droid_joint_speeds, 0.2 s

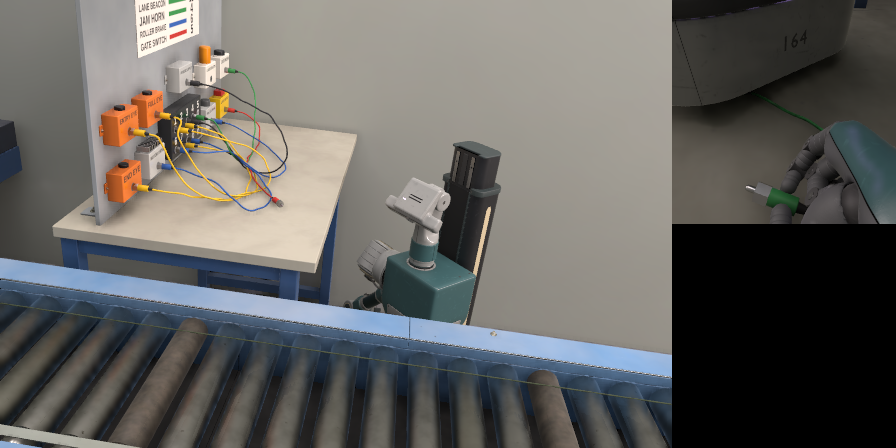R joints -51 17 42 57 91 -89 -111, -143 -340 29, -31 48 -82, 84 54 0, 3, tips 18 33 107, 18 58 108, 7 45 63, -10 43 56, -22 42 51. Torso joints 127. Base. Camera 1139 989 1486, -56 -71 -43, -81 58 9

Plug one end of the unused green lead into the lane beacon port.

[0.03, 0.02, -0.02, -0.07, 0.00, 0.01, -0.04, 1.00, 0.000, 0.000, 0.000, 0.000, 0.000, 0.000, 0.000, 0.000, 0.000, 0.000, 0.000, 0.000, 0.000, 0.000, 0.000, 0.005, 0.000, 0.000, 0.00]
